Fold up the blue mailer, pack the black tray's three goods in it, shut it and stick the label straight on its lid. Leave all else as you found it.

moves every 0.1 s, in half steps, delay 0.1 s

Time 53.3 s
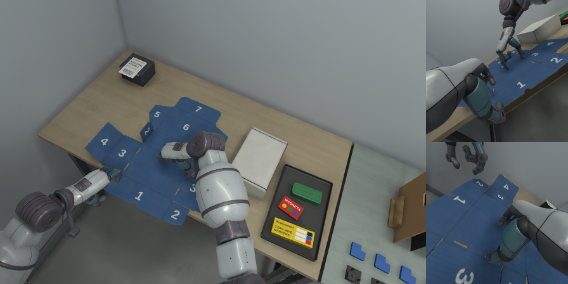C557 R480744376499600501410498544055t521506653i521607655m509554591e530686258 L430733346520594528447534423033t524479639i524405640m508446593e342725223

hold
L502504504
Rt500504500i500498500 L504506507
Rm500500499 L504506507
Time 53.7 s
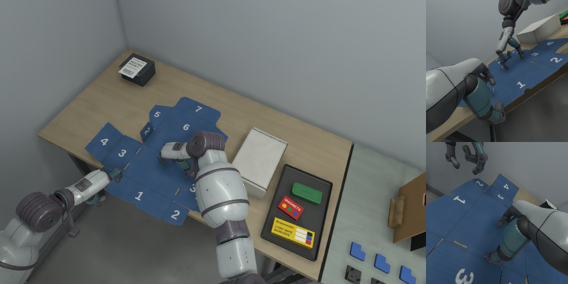C557 R480744376499600501410499544055t521506653i521607655m509554590e530686259 L430733346519594528446534423033t524479639i524405640m508446593e342725223

Ri500499500m500500498
Rt500504500
Rt500503500
Ri501500500m500500501
L508514503502500499500e490498498
Rm500500502 L524548499508500494500e464490496
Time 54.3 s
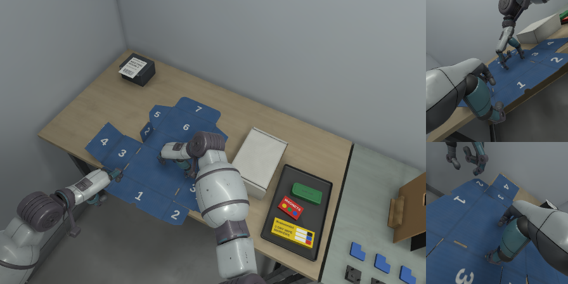C557 R480744375499600501410499544055t521506653i521607654m509554589e530686259 L431734347519594529446535423033t524479639i524405640m508446593e343725224

L542578499513500491500e450486499
L549586504516500487500e460490509
Rm500500501 L549568518514500488500e482498522
L541542535508500494500e506508538
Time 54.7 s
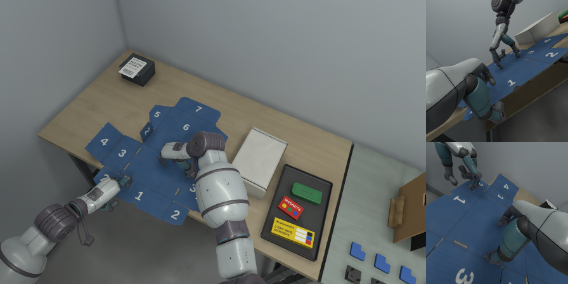C557 R480744376499600501411499545055t521506652i522608654m509554590e530686258 L438747347525590537449544426033t524479639i524405640m508446593e336723224

L532508544502500499500e516510550
L519480533493500504500
L509460518485500510500
L509446518475500517500
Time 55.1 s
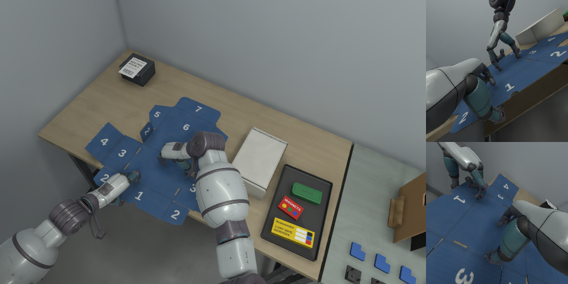C557 R480744376499600501410499545055t522506652i522608654m509554591e530686258 L444747354525590536449544426034t524479639i524405640m508446593e337725233

L516438532470500520500t500500499
L525438548468500521500
L531448561470500520500t499497498
L538460575480500513500
